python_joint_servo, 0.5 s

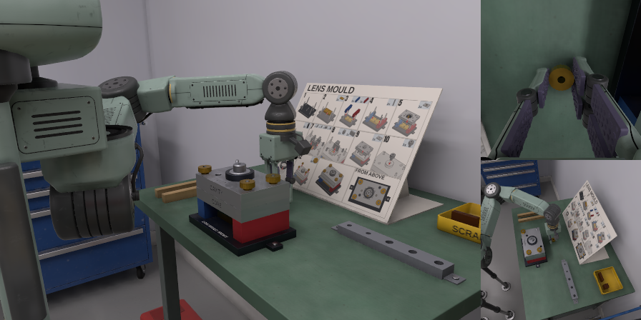R joints -68 108 79 115 69 92 42, 645 49 883, 0 0 -100, -100 2 0, 26. Torso joints 570. Base. Camera 76 -605 1188, 56 79 -24, 81 -58 -4
arm.servo_j([-1.181, 1.886, 1.383, 2.012, 1.203, 1.601, 0.729])
arm.gripper.move(0.026)
torso.move(0.570)
base.move(0.000, 0.000, 0.000)

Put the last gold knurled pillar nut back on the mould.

arm.servo_j([-1.228, 1.965, 1.277, 1.979, 1.092, 1.665, -0.124])
arm.gripper.move(0.018)
